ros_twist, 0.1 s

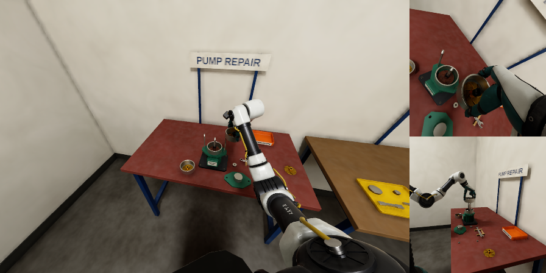R 568 -414 282, 0 0 -100, 98 -21 0, 88, tips 15 -4 125, 25 98 125, 6 99 125, -10 42 56, -22 42 51. Base. Camera 74 -39 733, 73 -30 -62, -38 -92 0

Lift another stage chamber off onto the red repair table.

twist: {linear: {x: -0.133, y: -0.119, z: -0.147}, angular: {x: 0.00, y: 0.00, z: 0.00}}
gripper: {position: 0.074}
thumb: {thumb_x: 0.010, thumb_y: -0.004, thumb_z: 0.002}
index: {index_x: 0.000, index_y: 0.000, index_z: 0.000}
middle: {middle_x: 0.000, middle_y: 0.000, middle_z: 0.000}
ring: {ring_x: 0.000, ring_y: 0.000, ring_z: 0.000}
little: {little_x: 0.000, little_y: 0.000, little_z: 0.000}
cmd_vel: {linear: {x: 0.000, y: 0.000}, angular: {z: 0.00}}
